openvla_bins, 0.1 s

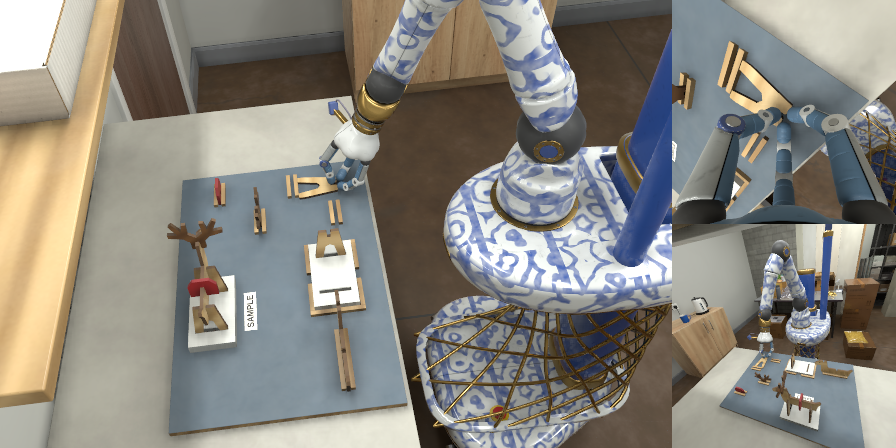R 5 -92 1365, -34 64 69, 93 14 33, 10, tips 0 -13 146, 12 6 146, -11 7 146. Base. Camera 1858, -6 -65 -76

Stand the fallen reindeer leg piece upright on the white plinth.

128 127 128 128 128 128 19 128 128 128 128 128 128 128 128 128 128 128 128
